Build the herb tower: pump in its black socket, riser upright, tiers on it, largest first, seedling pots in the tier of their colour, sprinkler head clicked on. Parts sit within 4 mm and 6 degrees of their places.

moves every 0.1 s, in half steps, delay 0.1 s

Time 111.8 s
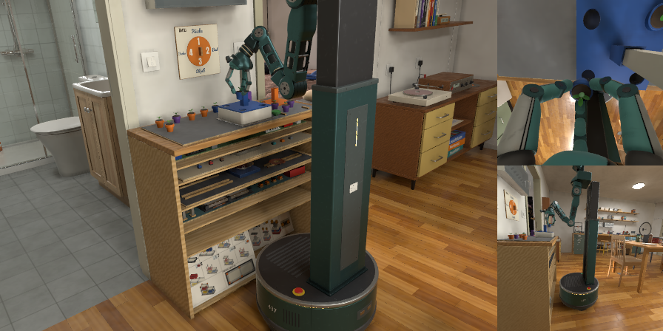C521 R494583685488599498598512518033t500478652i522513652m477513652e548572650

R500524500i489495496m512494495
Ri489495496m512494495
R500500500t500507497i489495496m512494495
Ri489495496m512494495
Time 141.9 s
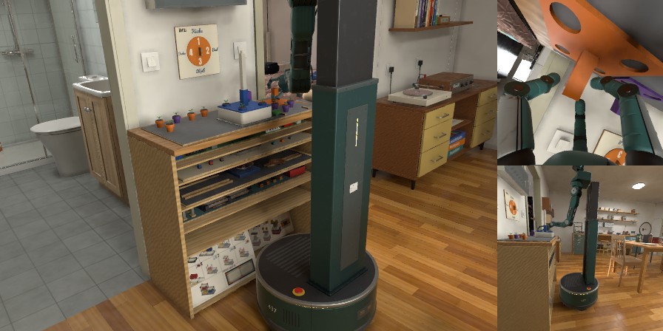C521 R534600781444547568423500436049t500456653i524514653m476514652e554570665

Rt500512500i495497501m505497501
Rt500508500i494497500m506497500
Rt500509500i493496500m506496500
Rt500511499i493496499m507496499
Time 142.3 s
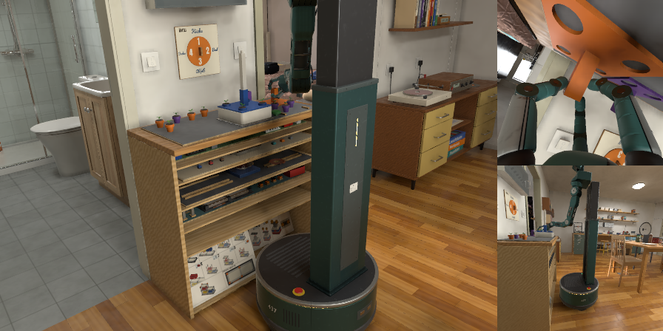C521 R534600781444547568423500436031t500470653i518510654m482510654e554570665

Rt500513498i492495498m507496499
Rt500515496i491495497m508495498
Rt500516494
Rt500514494
Rt500512494
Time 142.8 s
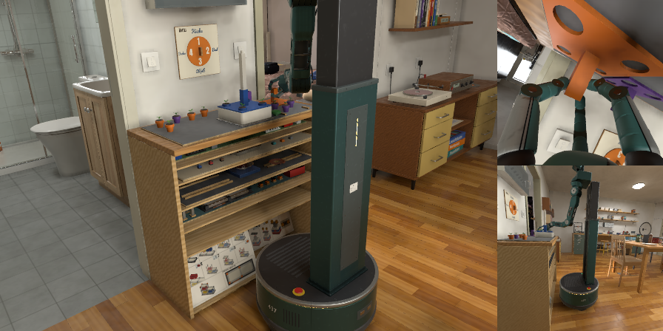C521 R534600781444547568423500436028t500471654i517510655m483510655e554570665

Rt500511494
R500498500
R500486500
R500468500
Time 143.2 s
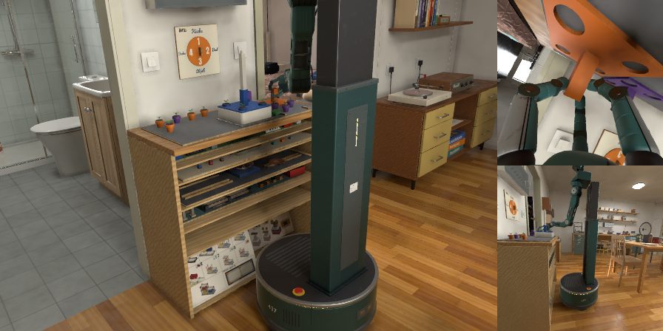C521 R534600781444547568423500436027t500470653i516509655m485509655e554570665

R497450497502500501500
R494438492500498503500
R484424478500490506500
R475410465501484508500
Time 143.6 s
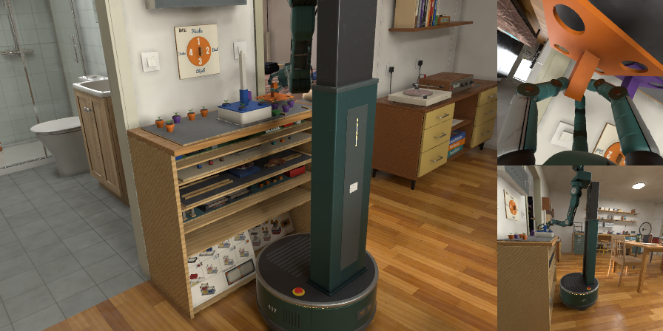C521 R533590780442547567424499435027t500470653i516509655m485509655e554570664

R464402453499476510500
R458400445498468511500
R458398439498462511500
R459402437499460510500
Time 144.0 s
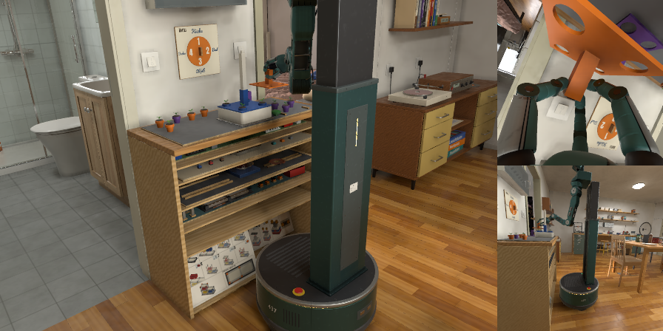C521 R525570770428542555437494422027t500470653i516509655m485509655e555570664

R459404437499456510500
R460404436501454508500
R462404434502452507500
R463406433502452507500
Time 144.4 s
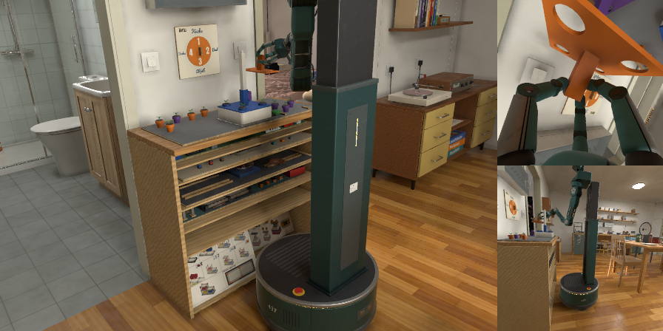C521 R517550755413538531464491407027t500470652i516509655m485509655e557567672

R463408430502450507500
R464412429505450504500
R467416423504448501500
R469420420504448498500
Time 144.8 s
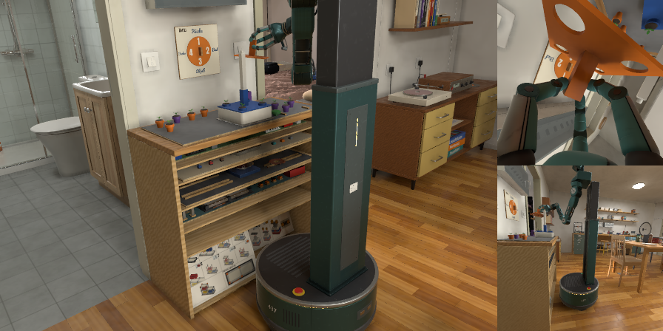C521 R510533742406535504493492401027t500470652i516509655m485509655e558563681

R469428414507446495500
R470438410508444494500
R469450409509442492500
R472464411509444492500
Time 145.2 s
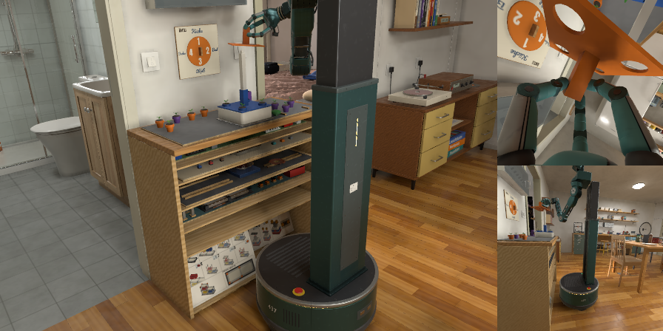C521 R504519723413539471530497405027t500470652i516509655m485509655e558555693

R477488424508450494500
R483514440505460494500
R489532467503476497500
R495536485501490498500
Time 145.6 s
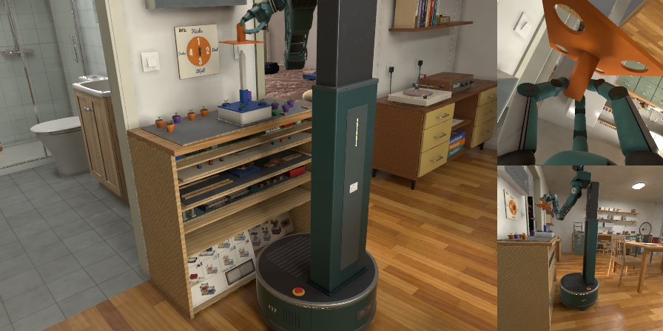C521 R499518705431547444563500422027t500470652i516509655m485509655e551552697

R500524497
hold
hold
hold
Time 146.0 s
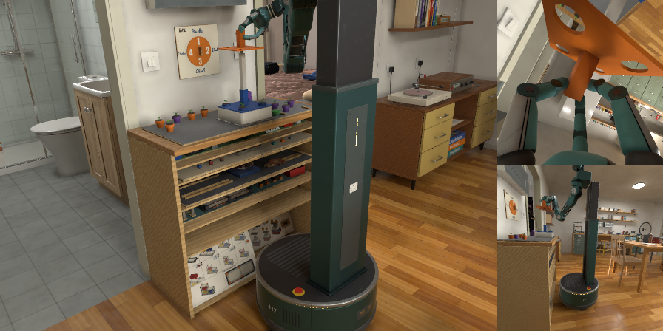C521 R499522704432547443564500423027t500470652i516509655m485509655e551554695

hold
R500502500500498500500
R502506501498492499500
R503510500497490497500
R501510498498492496500
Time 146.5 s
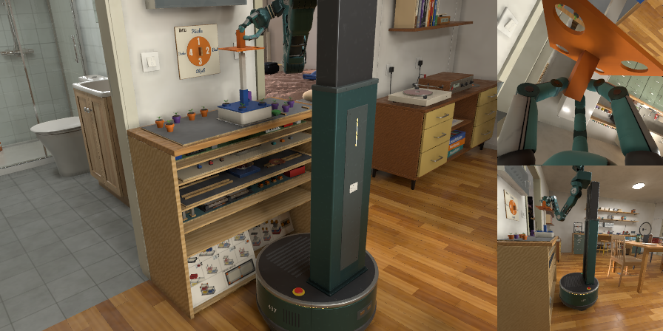C521 R499523704435547441567499426027t500470652i516509655m485509655e551554695

R500512500
R500512500
R501512498
R501512498
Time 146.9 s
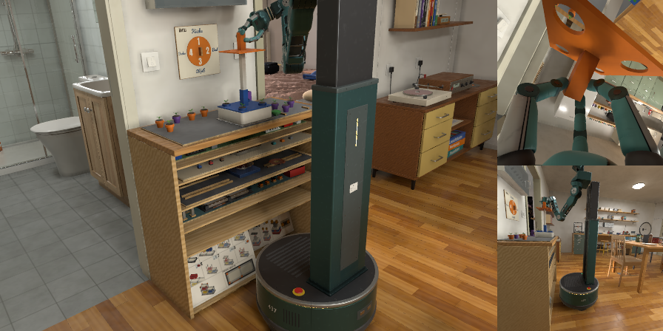C521 R499525704437548439569497427027t500470652i516509655m485509655e551555694

R500512500
R499510502
R500510500
R500512500
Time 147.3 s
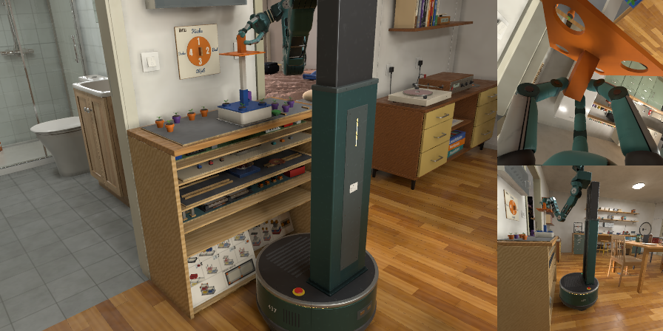C521 R499528704437548439569498427027t500470652i516509655m485509655e551556692

R500510500
hold
hold
hold
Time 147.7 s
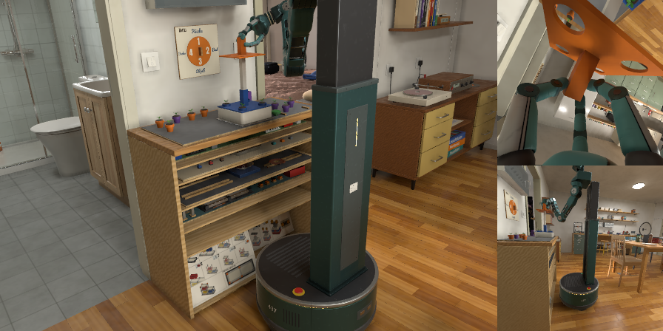C521 R499529704437548439569497427027t500470652i516509655m485509655e551557691

R500512500
R500524500
R500538500
R500546500
R500556500
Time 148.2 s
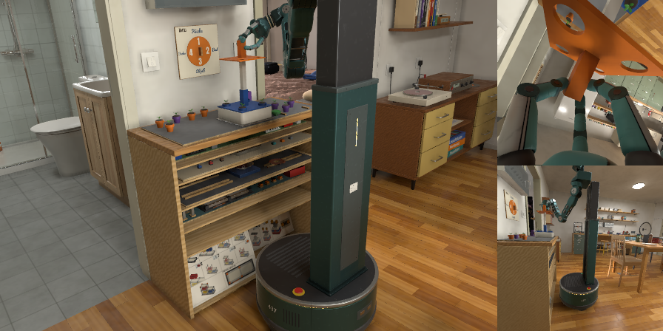C521 R499535704437547439569498427027t500470652i516509655m485509655e551560686

R500562500
R500566500
R500568500
R500566500
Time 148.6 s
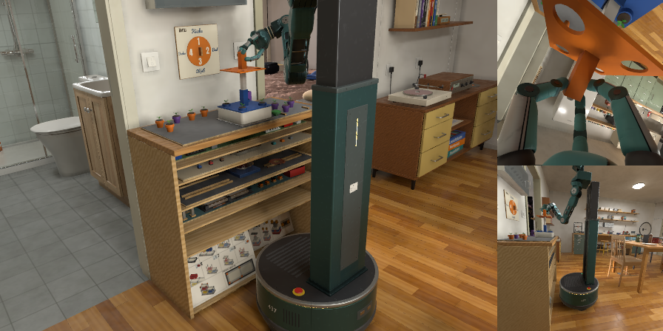C521 R499548704437547439569497427027t500470652i516509655m485509655e552565677

R500564500
R499560502
R500552500
R500540500
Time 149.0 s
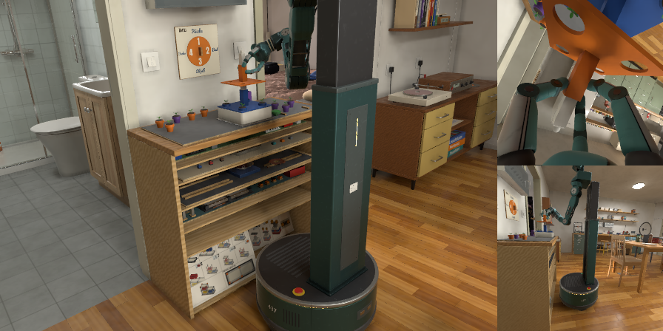C521 R499560705437547439569497427027t500471652i516509655m485509655e552567672

R502530501
R500516500
R500506500
hold
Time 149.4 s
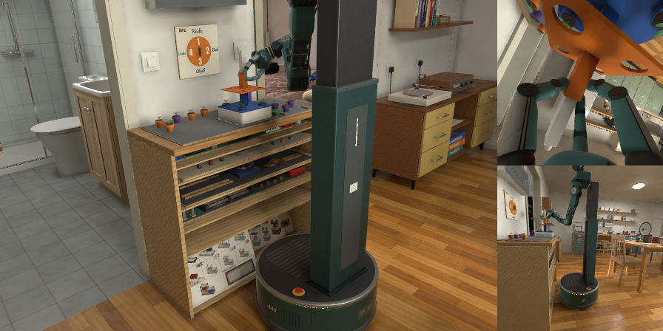C521 R499566705437547439569498427027t500470652i516509655m485509655e552569669

hold
Rt500489500i506503500m494503500
Rt500490499i505503499m495503499
Rt500490499m495503499
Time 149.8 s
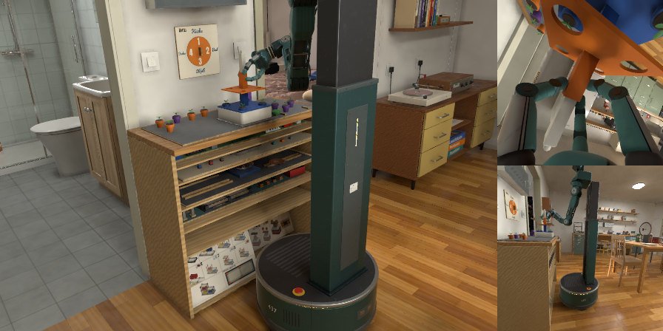C521 R499566705437548439569498427035t500464652i518510654m482510655e552569668

Rt500489499i506503500m495503500
Rt500495501i504502500m497502500
Rt500498501i503501499m498501499
Rt500502501m499501499
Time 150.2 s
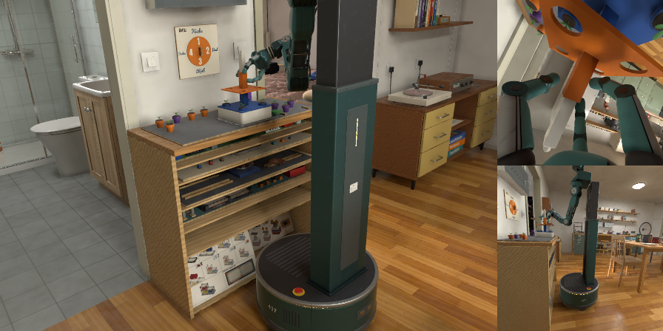C521 R499566705437548439569498427048t500456652i523513654m478513654e552569668

Rm499501499
Rm499501499
hold
Ri500500499
hold
R502500501t500506500i509505500m491505500
R512500511t500501500i514508500m487508500
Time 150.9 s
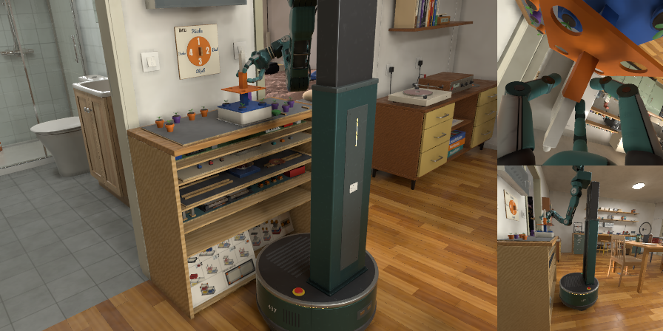C521 R499566705437548439569498427049t500458653i524514652m475514653e552569669

R524500521t500499500i512507500
R530500529
R531498535501502498500
R519494551507506492500
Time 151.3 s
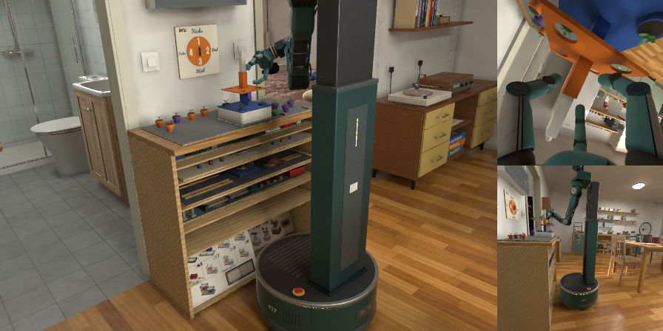C521 R505566710436548439568498427067t500458653i536521653m464521653e554567673

R497488567516510485500
R460484566527512476500
R427484553535514469500
R402486521540514469500
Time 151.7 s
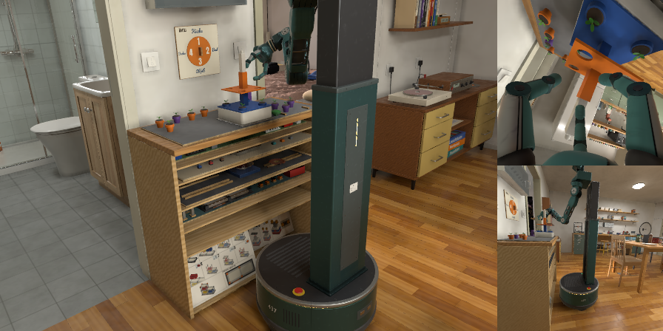C521 R499564723441566454562500421068t500458653i536521653m464521653e550563682

R391488487542512473500
R388490458543508479500
R391492442539506483500
R394500436536504486500
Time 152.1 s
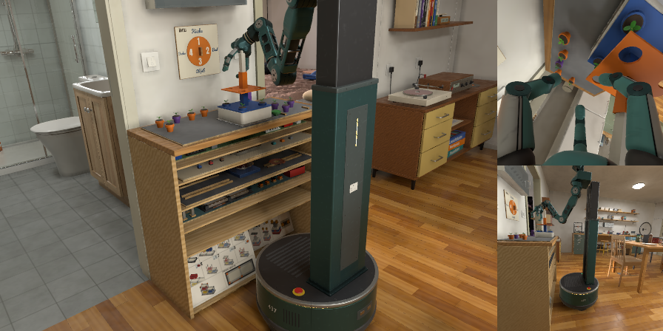C521 R476563718452585479558513420068t500458653i536521653m464521653e536564676

R392508438532502488500
R388516439529498488500
R386524442525496487500
R383532448519494485500
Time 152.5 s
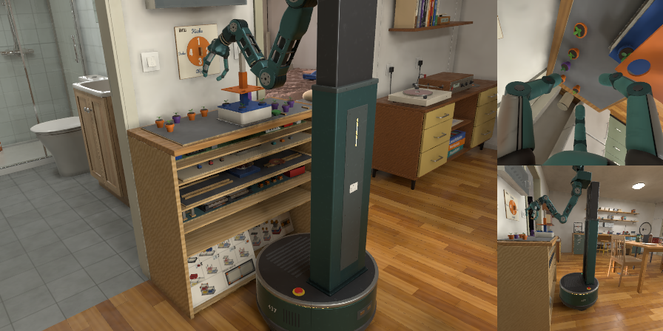C521 R454566706460592497560524424068t500458653i536521653m464521653e524564665

R382538452516492482500
R384544459513492482500
R386546464512492484500
R389546466509492484500
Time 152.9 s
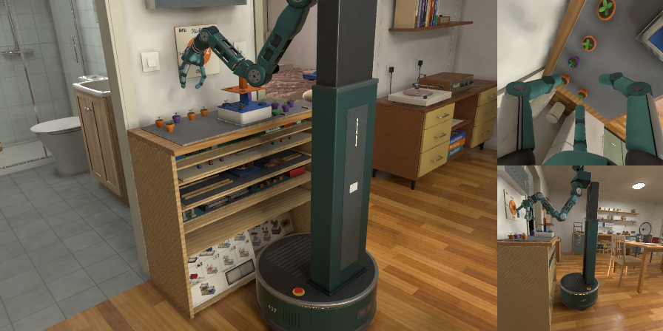C521 R430575697472596505568523430068t500458653i536521653m464521653e510558660

R391546466509492487500
R397546466511492488500
R407548466511492491500
R427550471510492495500
